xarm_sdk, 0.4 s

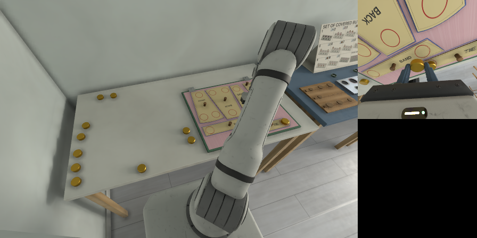R 414 -366 66, -32 14 -94, -40 -92 -1, 37. Base. Camera -3 129 718, 60 -17 -78, -28 -96 0
arm.set_servo_cartesian([414.0, -365.7, 65.7, -179.6, 20.3, -23.1])
arm.set_gripper_position(287)
base.move(0.0, 0.0, 0.0)

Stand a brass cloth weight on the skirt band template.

arm.set_servo_cartesian([419.9, -386.3, 47.7, -179.7, 20.1, -23.1])
arm.set_gripper_position(257)
